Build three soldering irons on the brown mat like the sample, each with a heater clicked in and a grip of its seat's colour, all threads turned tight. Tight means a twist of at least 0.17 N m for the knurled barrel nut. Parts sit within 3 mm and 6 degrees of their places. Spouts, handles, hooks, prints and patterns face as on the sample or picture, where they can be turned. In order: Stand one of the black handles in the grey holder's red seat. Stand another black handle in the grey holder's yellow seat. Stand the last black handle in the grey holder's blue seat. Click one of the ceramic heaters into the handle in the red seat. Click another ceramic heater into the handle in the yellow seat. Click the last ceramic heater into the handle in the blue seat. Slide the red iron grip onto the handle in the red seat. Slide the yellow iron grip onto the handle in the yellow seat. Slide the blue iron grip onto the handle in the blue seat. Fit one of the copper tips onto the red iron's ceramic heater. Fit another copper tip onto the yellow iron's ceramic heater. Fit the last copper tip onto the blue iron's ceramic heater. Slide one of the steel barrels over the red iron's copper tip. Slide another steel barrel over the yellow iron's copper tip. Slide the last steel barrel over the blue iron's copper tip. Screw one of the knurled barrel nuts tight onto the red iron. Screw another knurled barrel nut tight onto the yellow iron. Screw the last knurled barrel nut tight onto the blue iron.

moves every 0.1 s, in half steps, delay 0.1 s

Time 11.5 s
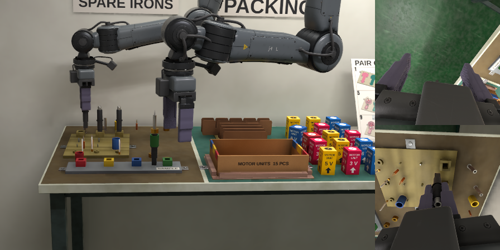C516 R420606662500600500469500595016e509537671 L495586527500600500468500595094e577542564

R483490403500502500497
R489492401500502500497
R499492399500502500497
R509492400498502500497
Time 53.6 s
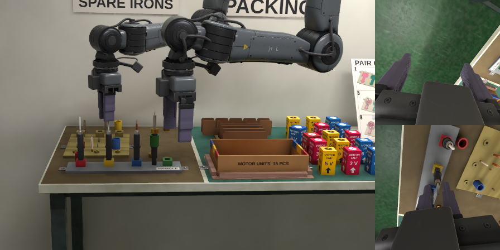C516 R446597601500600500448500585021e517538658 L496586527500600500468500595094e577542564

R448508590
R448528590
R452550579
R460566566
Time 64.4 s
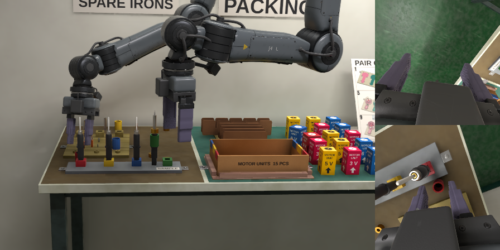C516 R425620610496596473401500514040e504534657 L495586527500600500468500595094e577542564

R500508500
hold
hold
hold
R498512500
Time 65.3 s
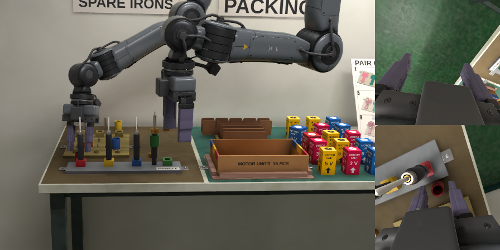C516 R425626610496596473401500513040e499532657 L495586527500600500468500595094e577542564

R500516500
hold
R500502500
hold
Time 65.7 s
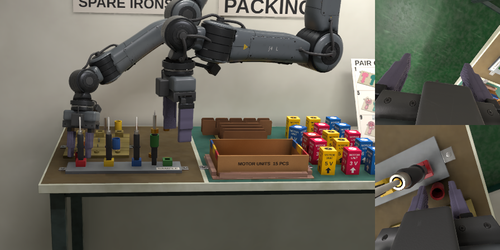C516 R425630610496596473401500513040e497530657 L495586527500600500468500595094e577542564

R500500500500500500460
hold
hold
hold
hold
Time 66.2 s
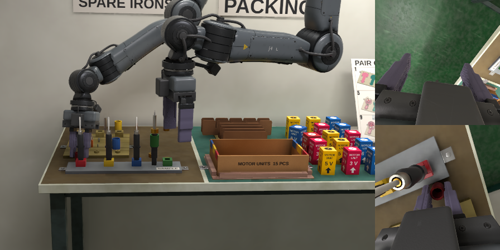C516 R425630610496596473401500513023e497530657 L495586527500600500468500595094e577542564

hold
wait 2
R500478500
R500452500
R502428498
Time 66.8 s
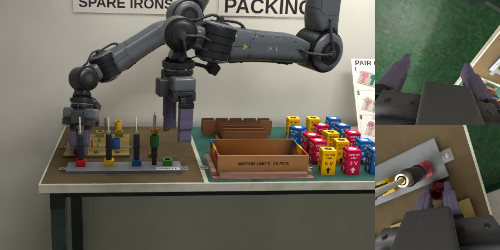C516 R425628610496596473401500513023e498531657 L495586527500600500468500595094e577542564

R502408498
R501398496e542514482
R501396494
R504398487
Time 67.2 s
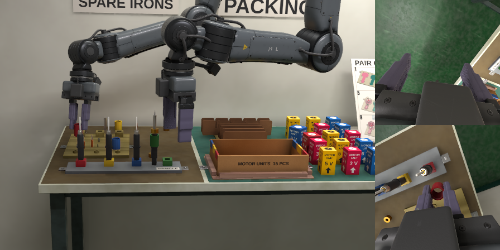C516 R425606609496596473401499513023e508535656 L495586527500600500468500595094e577542564

R505406479
R511436464
R514468456
R511492464
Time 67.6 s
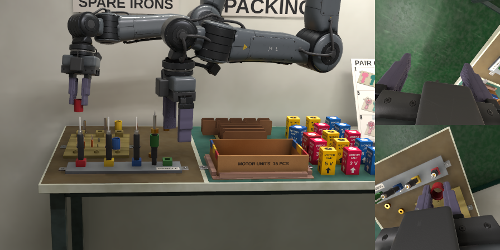C516 R427589603496596473401500513023e512535649 L495586527500600500468500595094e577542564

R505506479
R503510492
R502508498
hold
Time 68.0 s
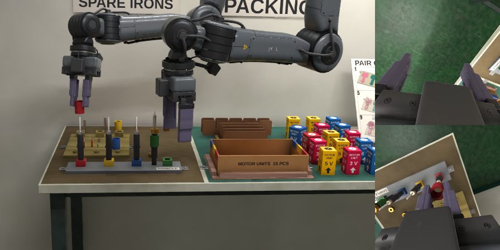C516 R428590599496596473401500513023e512535649 L495586527500600500468500595094e577542564

hold
hold
R500514500
R500532500e488500514
R498548500
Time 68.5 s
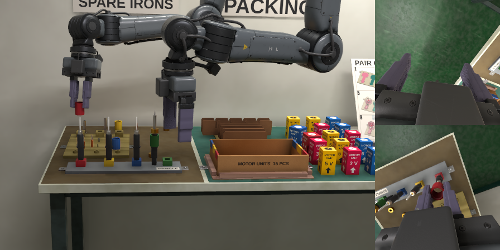C516 R428590599496596473401500513023e512535649 L495586527500600500468500595094e577542564

R498558500
R500552500
R500536500
R500526500
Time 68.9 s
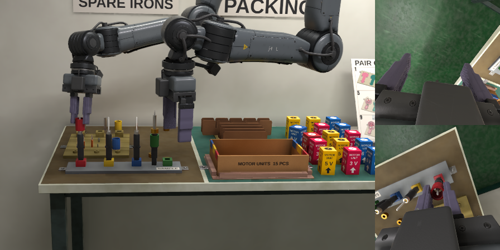C516 R428602599497596473401500513023e508535653 L495586527500600500468500595094e577542564

R500522500
R500526502
R502532502
R504536503
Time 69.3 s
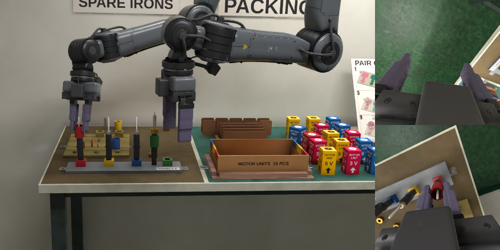C516 R428607599496596473401499513023e507534654 L495586527500600500468500595094e577542564

R506534503
R506530501
R504524501
R504516501
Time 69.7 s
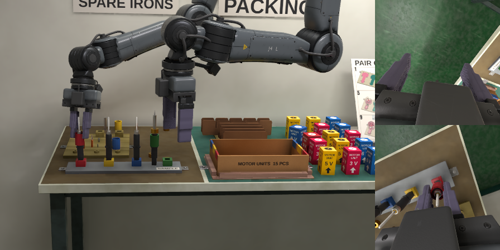C516 R428612599496596472401500513023e505534655 L495586527500600500468500595094e577542564

hold
hold
R504502501
R504494501
R502492500
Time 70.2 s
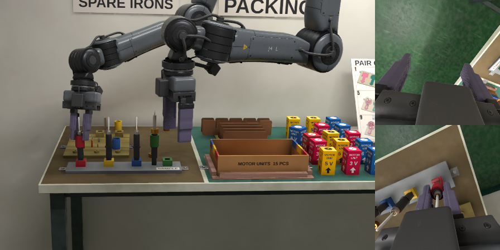C516 R428613599496596473401500513023e505534655 L495586527500600500468500595094e577542564

hold
hold
hold
R500504500
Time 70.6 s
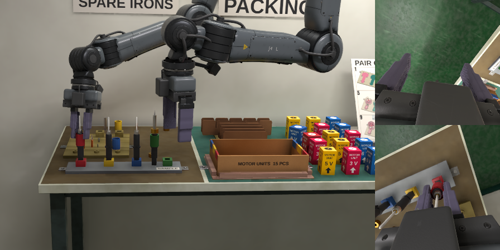C516 R428612599496596473401500513023e505534655 L495586527500600500468500595094e577542564

R500508500500500500517
hold
hold
hold
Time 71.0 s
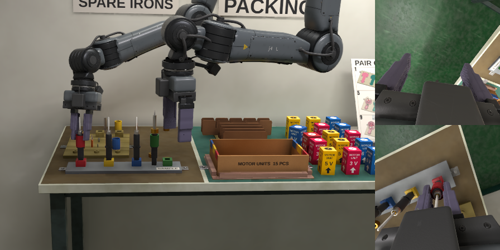C516 R428613599496596473401500513024e505534655 L495586527500600500468500595094e577542564

hold
hold
R500496500
R500478500
R500454498
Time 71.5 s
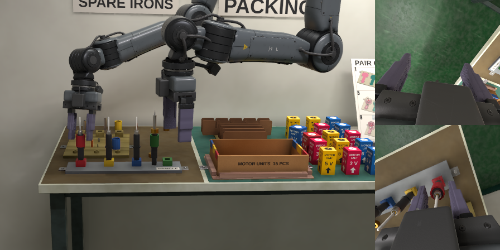C516 R428613599496596473401500513040e505534655 L495586527500600500468500595094e577542564

R500424498
R501410506500502500500
R506436544504514499500
R511474581506526497500
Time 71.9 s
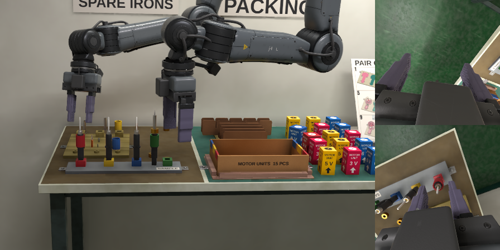C516 R428598600496596473401499513040e510535653 L495586527500600500468500595094e577542564

R514506603508532497500
R512522605508534497500
R514528605508534497500
R514530603508534497500
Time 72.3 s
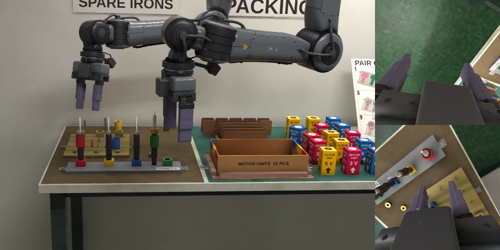C516 R431597620492597479406500535040e519539658 L496586527500600500468500595094e577542564

R514530605507534495500
R514530603507532495500
R514530603507532495500
R516530603507534495500
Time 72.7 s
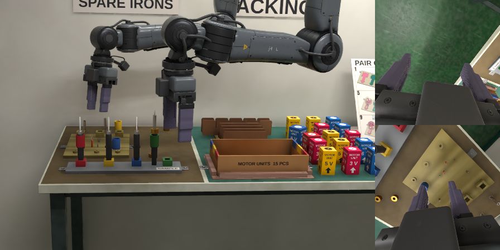C516 R434603643491599487418500558040e526541666 L495586527500600500468500595094e577542564

R516530603507534495500
R516530603507532493500
R516530603505532493500
R516530603505534493500
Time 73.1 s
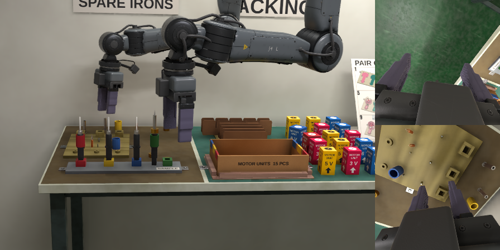C516 R438610666493600494436500577040e530542673 L496586527500600500468500595094e577542564

R516532603505534493500
R515532599505532493500
R513530581503526494500
R510528561503522496500
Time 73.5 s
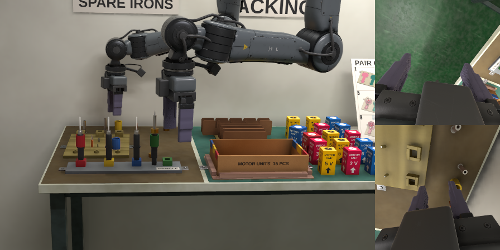C516 R441617688497600498457500590040e529541678 L495586527500600500468500595094e577542564

R505524536502514498500
R502518518502508498500
R501512506
R500508500
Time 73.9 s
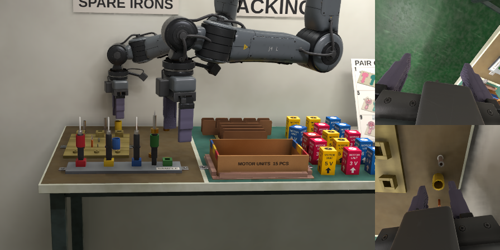C516 R443622697500600500468500595040e527541680 L496586527500600500468500595094e577542564

hold
hold
R500500500
hold
R500502500
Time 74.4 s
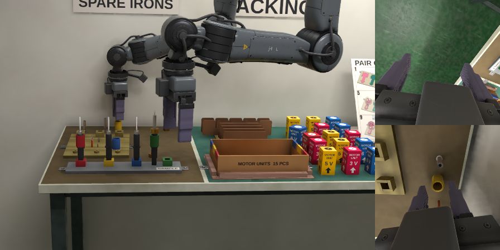C516 R443623698500600500469500595040e527541681 L495586527500600500468500595094e577542564

R500512500
R500522500
R500528500
R498528500
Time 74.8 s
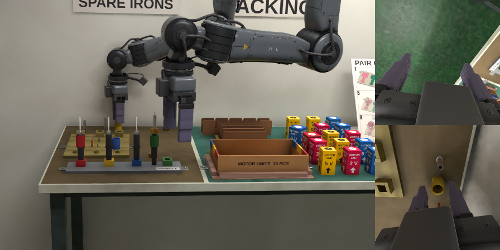C516 R443627698500600500468500595040e526541682 L495586527500600500468500595094e577542564

R498524500
R500516500
hold
R500502500
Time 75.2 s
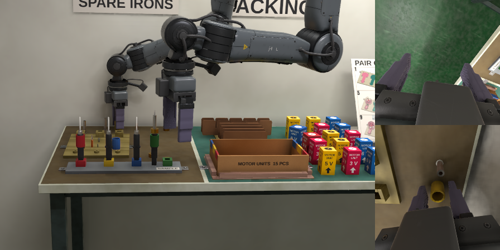C516 R442631698500600500469500595040e524540683 L495586527500600500468500595094e577542564

R500500500500500500460
hold
hold
hold
hold
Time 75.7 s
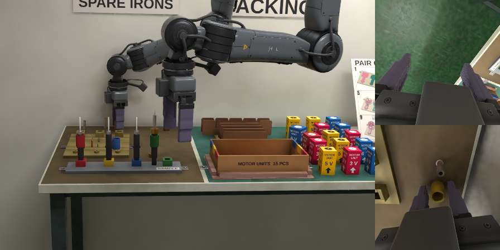C516 R442631698500600500469500595030e524540683 L495586527500600500468500595094e577542564

hold
hold
hold
R499480494
R500458484
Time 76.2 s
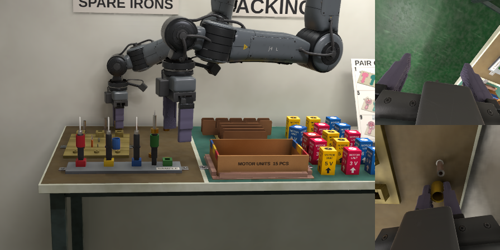C516 R443631698500600500469500595023e524540683 L495586527500600500468500595094e577542564

R502448453
R506448425
R506454406
R505460402
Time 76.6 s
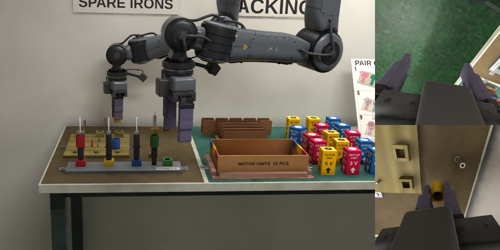C516 R443619685500600500469500595023e529541678 L496586527500600500468500595094e577542564

R505462402
R505464402
R505464402
R505464402
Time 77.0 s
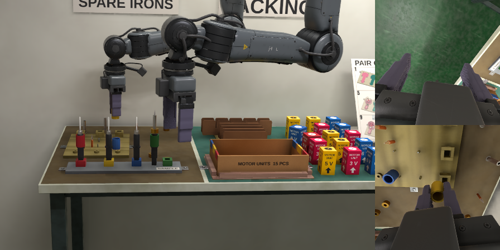C516 R444611664500600500469500595023e533542675 L495586527500600500468500595094e577542564

R505464402
R505464402
R505464402
R505462402
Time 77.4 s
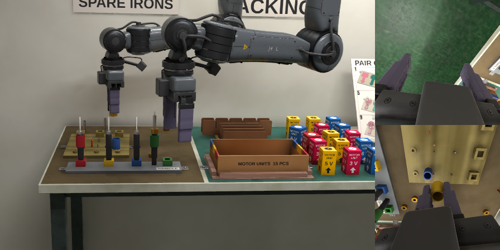C516 R445603642500600500469500595023e531542672 L496586527500600500468500595094e577542564

R505464402
R505464402
R505464402
R505468404
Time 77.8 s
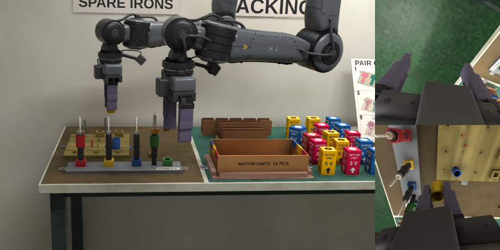C516 R447595620500600500469500595023e525541668 L495586527500600500468500595094e577542564

R505476417
R503484435
R502496457
R501504476
